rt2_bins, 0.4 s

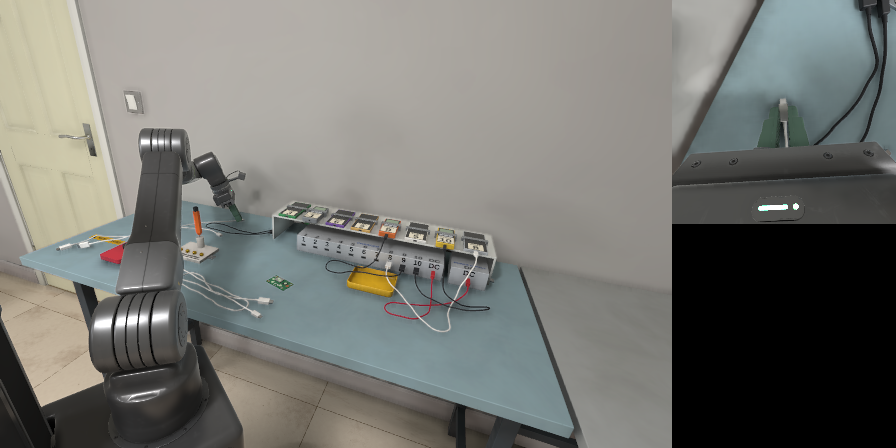R 456 613 17, 36 -15 -92, -38 -93 0, 10. Base. Camera 44 -508 505, 57 72 -40, 80 -60 5

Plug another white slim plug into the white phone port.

0 119 130 182 125 122 153 255 128 128 128
